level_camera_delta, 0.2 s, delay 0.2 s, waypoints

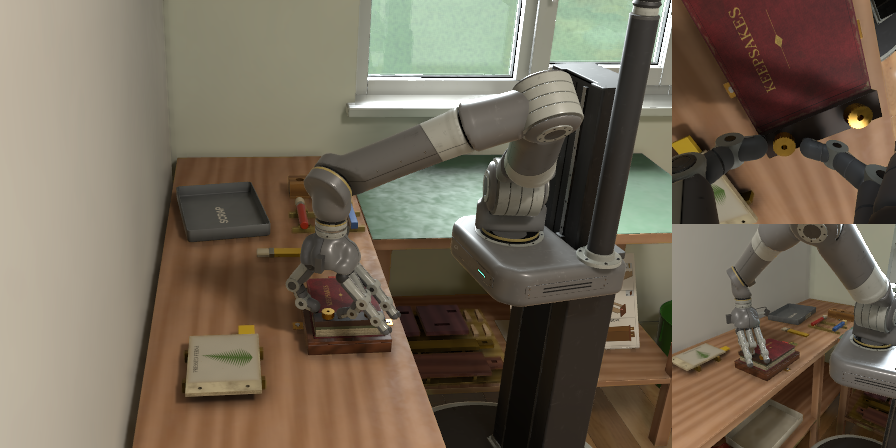R 13 836 1382, 0 100 0, 94 0 -34, 34, tips 0 -30 158, 30 125 157, 0 27 160, -30 125 156. Base. Camera 913, 1 42 91, 100 -3 0

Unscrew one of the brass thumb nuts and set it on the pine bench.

R500500499500500500498t500503500i500501500m500497500r500500500 B500500500
